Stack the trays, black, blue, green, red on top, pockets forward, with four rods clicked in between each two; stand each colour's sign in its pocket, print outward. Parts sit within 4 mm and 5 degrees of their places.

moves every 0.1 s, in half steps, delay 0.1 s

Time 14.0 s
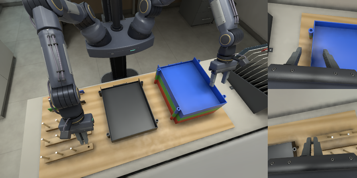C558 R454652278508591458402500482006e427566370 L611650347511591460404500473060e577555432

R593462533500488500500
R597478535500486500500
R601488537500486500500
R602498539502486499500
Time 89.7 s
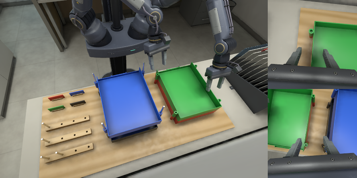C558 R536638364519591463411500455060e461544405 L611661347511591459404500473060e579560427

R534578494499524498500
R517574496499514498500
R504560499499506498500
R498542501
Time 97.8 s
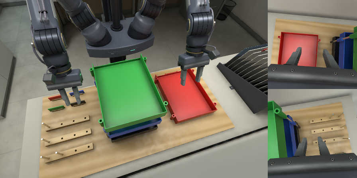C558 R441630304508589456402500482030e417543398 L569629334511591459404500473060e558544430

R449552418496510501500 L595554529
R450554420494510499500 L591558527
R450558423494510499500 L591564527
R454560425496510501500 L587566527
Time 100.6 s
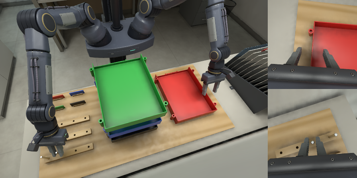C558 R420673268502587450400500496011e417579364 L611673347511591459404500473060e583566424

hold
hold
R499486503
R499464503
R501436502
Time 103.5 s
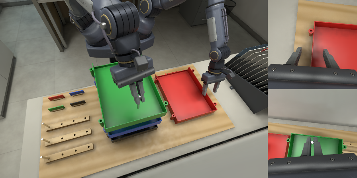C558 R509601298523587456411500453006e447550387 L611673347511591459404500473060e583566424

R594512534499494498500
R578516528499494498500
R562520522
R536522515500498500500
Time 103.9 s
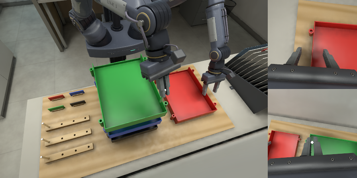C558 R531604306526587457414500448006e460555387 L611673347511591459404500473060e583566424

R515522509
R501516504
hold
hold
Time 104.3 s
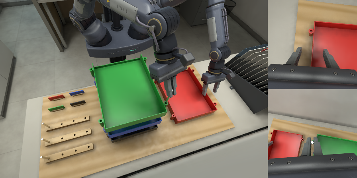C558 R534609307526587457415500448006e462556387 L611673347511591459404500473060e583566424

hold
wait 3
R494500502
hold
R496498501
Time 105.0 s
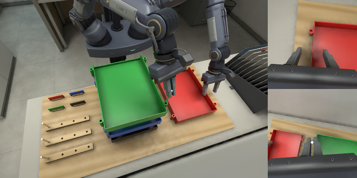C558 R534609307526587457415500448006e461556387 L611673347511591459404500473060e583566424

hold
hold
R498502501
R497506499
R497512499
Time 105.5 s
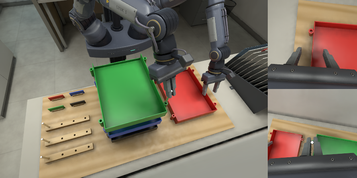C558 R534609307526587457415500448006e462556387 L611673347511591459404500473060e583566424

R497518499
R497520502
R497518502
R497516502
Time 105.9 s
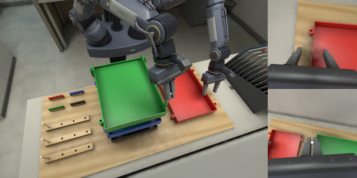C558 R534613307526587457415500448006e462556386 L611673347511591459404500473060e583566424

R497516502
R497514502
hold
R498500501
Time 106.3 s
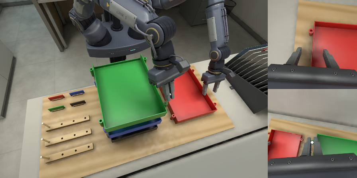C558 R534614307526586457415500448006e462556386 L611673347511591459404500473060e583566424

R498488501
R498486501
hold
hold
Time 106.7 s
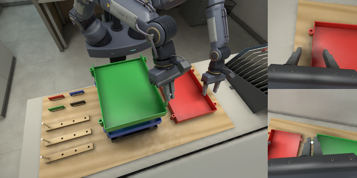C558 R534613307526587457415500448006e462556386 L611673347511591459404500473060e583566424

hold
R497502502500500500524
R497506502
hold
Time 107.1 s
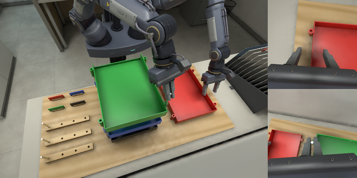C558 R534613307526586457415500448006e462556386 L611673347511591459404500473060e583566424

hold
R497496502
R497490502
R497472502
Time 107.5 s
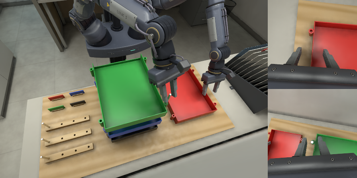C558 R534613307526586457415500448030e462556386 L611673347511591459404500473060e583566424

R494452502
R484438498
R467436493500502500500
R436458482500504500500
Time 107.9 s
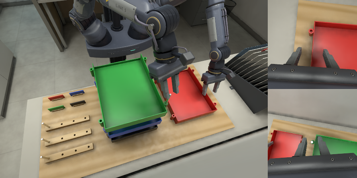C558 R533605307526587457415500448030e461556387 L611673347511591459404500473060e583566424

R408484472502506499500
R393506467503508501500
R391516468503510501500
R391524468501512502500
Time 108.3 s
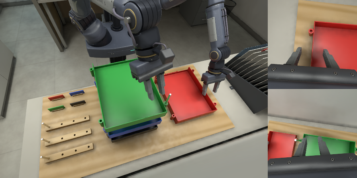C558 R514601300524587457412500452030e448551386 L611673347511591459404500473060e583566424

R397528469500512500500
R398530471502512499500
R395532470503512501500
R397534469503514501500
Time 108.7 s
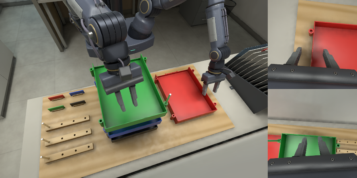C558 R495606294521587456409501459030e441550386 L611673347511591459404500473060e583566424

R397538469501514502500
R399540470501514502500
R400540472503514501500
R400542472503514501500
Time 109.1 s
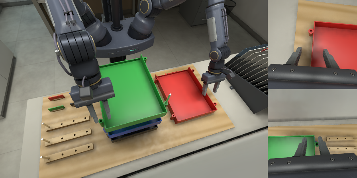C558 R471615286515588456405501470030e431552383 L611673347511591459404500473060e583566424

R400544472503514501500
R403546472501516502500
R403548472501516502500
R407550474500514500500
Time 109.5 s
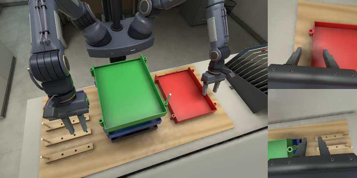C558 R453624280510589456402501479030e426555380 L611673347511591459404500473060e583566424

R406552473502514499500
R406556473503514501500
R412558474503512501500
R413560476501512502500
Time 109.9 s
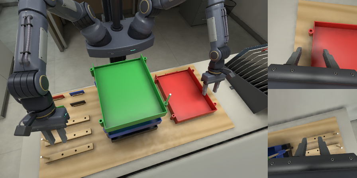C558 R431637273505590457400501490030e419564373 L611673347511591459404500473060e583566424

R413564476500512500500
R421570477500510500500
R426574479500508500500
R441578483501508502500
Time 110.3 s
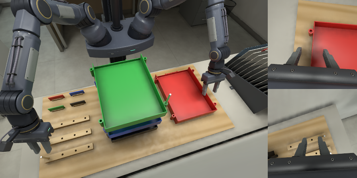C558 R414651267501590457400501498030e414576366 L611673347511591459404500473060e583566424

R454578487501506502500
R472572494500504500500
R487560499
R497542502498502501500
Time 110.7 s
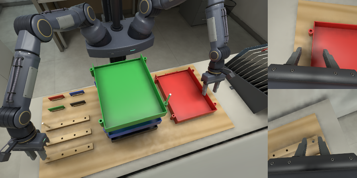C558 R405668264500591458400501502030e411586362 L611673347511591459404500473060e583566424

R499526503
hold
R499502503
hold
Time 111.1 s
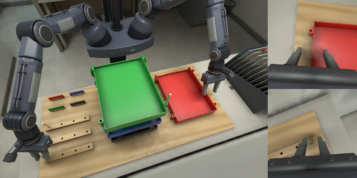C558 R405673264499591458400500503030e411588361 L611673347511591459404500473060e583566424

hold
hold
R501498502
R504498502
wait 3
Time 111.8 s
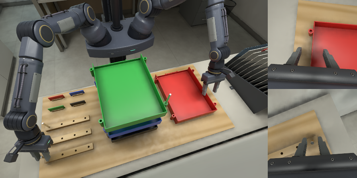C558 R405673264499591458400500503030e412588361 L611673347511591459404500473060e583566424

R499498503500500500470
hold
hold
hold
hold
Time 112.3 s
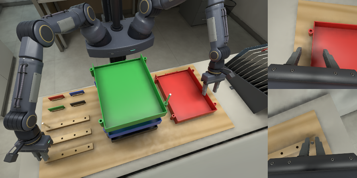C558 R405673264499591458400500503008e412588361 L611673347511591459404500473060e583566424

hold
R501484502
R501462502
R505434504
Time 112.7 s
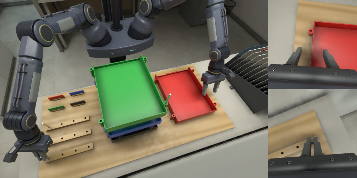C558 R406671264499591458400500503006e412587361 L611673347511591459404500473060e583566424

R509410506500498500500
R524400511500496500500
R544402519500494500500
R561408525500492500500
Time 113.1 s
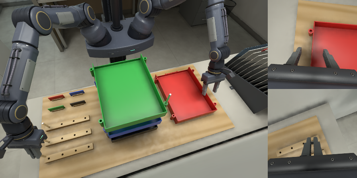C558 R409653265500591457400500501006e413578365 L611673347511591459404500473060e583566424

R571414528500490500500
R576418529502488499500
R577422531502488499500
R582424530500488500500
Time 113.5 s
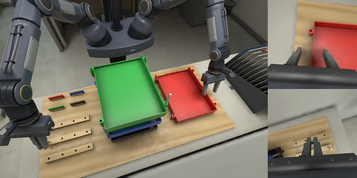C558 R426633272504591458400500492006e419563374 L611673347511591459404500473060e583566424

R583430532500488500500
R587430534500486500500
R587432534500486500500
R589434535500488500500
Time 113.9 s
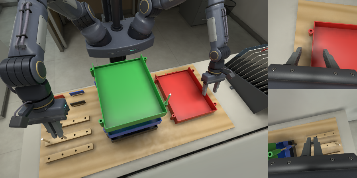C558 R444619279507591458402500483006e425555380 L611673347511591459404500473060e583566424

R591438534502490499500
R589444535500490500500
R587452534500490500500
R577468531
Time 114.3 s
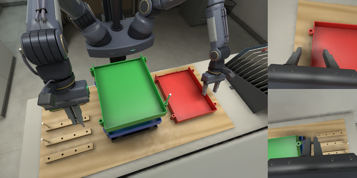C558 R461608285510591459403500476006e429552383 L611673347511591459404500473060e583566424

R560492523499496498500
R539510515
R518518510e501504494
R503514505
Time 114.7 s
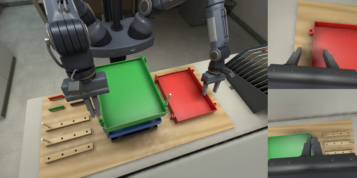C558 R472607289511590459404500474006e434550385 L611673347511591459404500473060e583566424

R497508502
L498498501
hold
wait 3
R497498502
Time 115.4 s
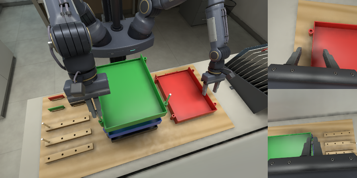C558 R472609289511590459404500474006e433550385 L611673347511591459404500473060e583566424

hold
R497500502
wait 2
R497502502
R497506502
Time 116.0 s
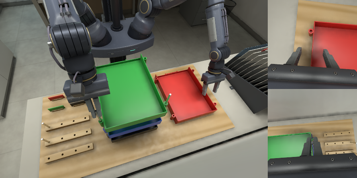C558 R472609289511590459404500474006e433550385 L611673347511591459404500473060e583566424

R497512502
R499516503
R499520503
R497520502
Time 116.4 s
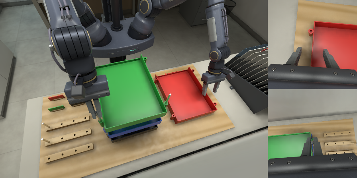C558 R472611289511590459404500474006e433550385 L611673347511591459404500473060e583566424

R497520502
R498516501
R498516501
R498514501
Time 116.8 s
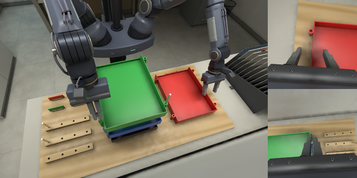C558 R472614289512590458403500474006e433550385 L611673347511591459404500473060e583566424

R497502502
R497490502
R498488501
R499488503
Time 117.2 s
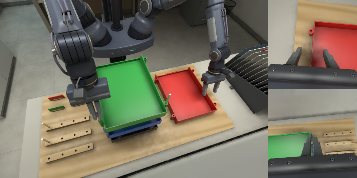C558 R472614289511591459403500474006e433551384 L611673346511591459404500473060e583566424

hold
hold
hold
R499502503502500499524
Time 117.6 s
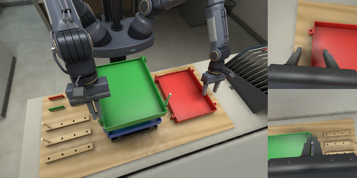C558 R472613289511590459404500474006e433550385 L611673346511591459404500473060e583566424

R499508503
hold
hold
R497496502
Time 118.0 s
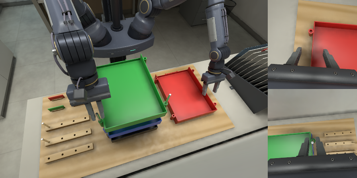C558 R472614289511591459404500474025e433551384 L611673347511591459404500473060e583566424

R497490502
R497472502
R497452502
R483438506500502500500
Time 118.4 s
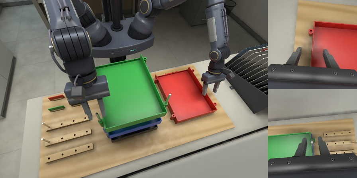C558 R472610289511591459404500474030e433550385 L611673346511591459404500473060e583566424

R465436508500504500500
R434464512500506500500
R412500514503506501500
R401528517503508501500
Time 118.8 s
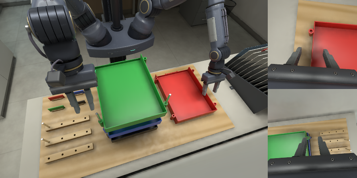C558 R460601291510591460403500477030e427547389 L611673347511591459404500473060e583566424

R403546515503510501500
R408556517503512501500
R411562517503512501500
R414566515503512501500
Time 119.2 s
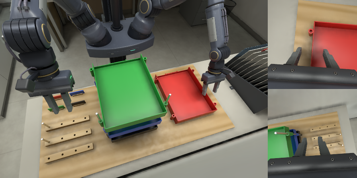C558 R443611293507592460401500484030e421546392 L611673347511591459404500473060e583566424

R414570515503514501500
R422570515503514501500
R422574515504512499500
R422576515504512499500
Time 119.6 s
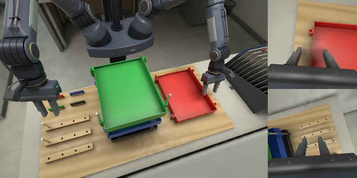C558 R426626296503592462400500493030e415547393 L611673347511591459404500473060e583566424

R425574513503512501500
R426578515503512501500
R430580514503512501500
R432584513503512501500
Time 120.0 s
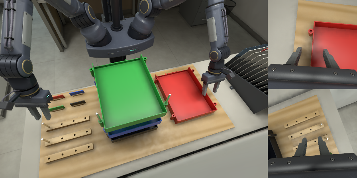C558 R410642298500594465400500502030e411550389 L611673347511591459404500473060e583566424

R438584511500510500500
R447582510500506500500
R459578510500506500500
R474570507
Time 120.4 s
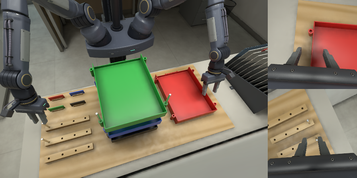C558 R397660300497594466400500508030e406557384 L611673346511591459404500473060e583566424

R486558504500502500500
R497540502
R499526503
R501512502
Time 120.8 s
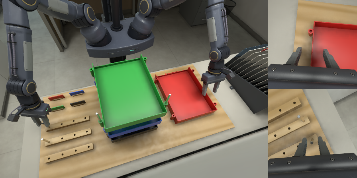C558 R395672301497594466400501510030e404563378 L611673346511591459404500473060e583566424

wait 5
R501498502
hold
R501498502
hold
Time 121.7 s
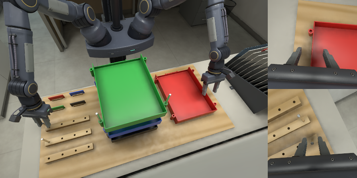C558 R395673300497594466400500510030e404564378 L611673346511591459404500473060e583566424

hold
R499498503500500500470
hold
hold
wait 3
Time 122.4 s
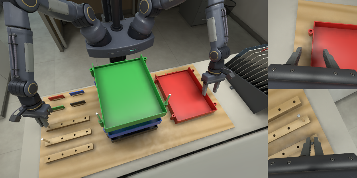C558 R395673301497594466400500510007e404564378 L611673346511591459404500473060e583566424

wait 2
R501486502
R501464502
R501438502
R502416503
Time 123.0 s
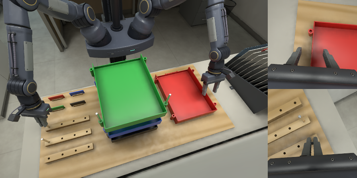C558 R395668301497594466400500510006e405560381 L611673346511591459404500473060e583566424

R509402511500496500500
R523396521500494500500
R538402533500492500500
R548410541500490500500
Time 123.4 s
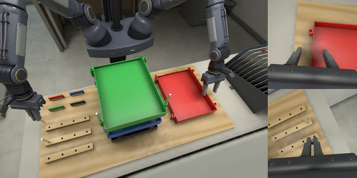C558 R398651302498594466400500508006e406553388 L611673346511591459404500473060e583566424

R555418545500488500500
R560424549502486499500
R565428553502486499500
R568434556500486500500
